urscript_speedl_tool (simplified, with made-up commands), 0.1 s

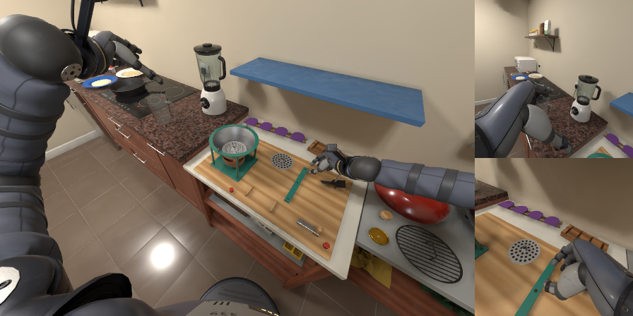R 309 504 420, -41 89 21, 43 -2 90, 17, tips 15 24 124, 15 69 125, 6 43 74, -10 40 66, -21 39 59. L -233 133 452, 40 63 66, 62 34 -70, 96, tips 15 12 123, 21 -106 124, 4 -106 125, -13 -107 122, -28 -104 102. Base. Camera 1483, 0 73 69, 100 0 0

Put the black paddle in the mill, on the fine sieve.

right: speedl(in_tool([-0.181, 0.044, -0.100, 0.10, -0.30, -0.16]), a=5)
right: rq_move(216)
right: set_thumb([0.002, 0.010, 0.005])
right: set_index([0.000, 0.000, 0.000])
right: set_middle([0.000, 0.000, 0.000])
right: set_ring([0.000, 0.000, 0.000])
right: set_little([0.000, 0.000, 0.000])
left: speedl(in_tool([0.000, 0.000, 0.000, 0.00, 0.00, 0.00]), a=5)
left: rq_move(0)
left: set_thumb([0.000, 0.000, 0.000])
left: set_index([0.000, 0.000, 0.000])
left: set_middle([0.000, 0.000, 0.000])
left: set_ring([0.000, 0.000, 0.000])
left: set_little([0.000, 0.000, 0.000])
set_base([0.000, 0.000, 0.00])
